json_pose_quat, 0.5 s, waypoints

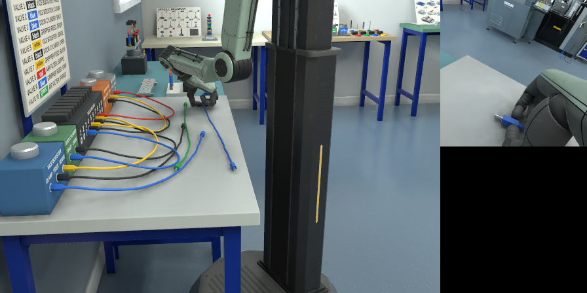R 30 -429 850, -9 -25 -97, -94 34 0, 4, tips 22 38 129, 24 69 131, 8 52 89, -13 48 80. Base. Camera 803 1235 1357, -42 -84 -35, -89 46 -1
{"arm": {"position": [0.030, -0.429, 0.850], "rotation": [0.108, 0.572, -0.810, 0.075], "gripper": 0.004, "thumb": [0.022, 0.038, 0.129], "index": [0.024, 0.069, 0.131], "middle": [0.008, 0.052, 0.089], "ring": [-0.013, 0.048, 0.080]}, "base": [0.000, 0.000, 0.000]}

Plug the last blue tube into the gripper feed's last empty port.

{"arm": {"position": [0.030, -0.429, 0.884], "gripper": 0.000, "thumb": [0.023, 0.042, 0.127], "index": [0.025, 0.065, 0.129], "middle": [0.008, 0.053, 0.082], "ring": [-0.013, 0.049, 0.073]}}
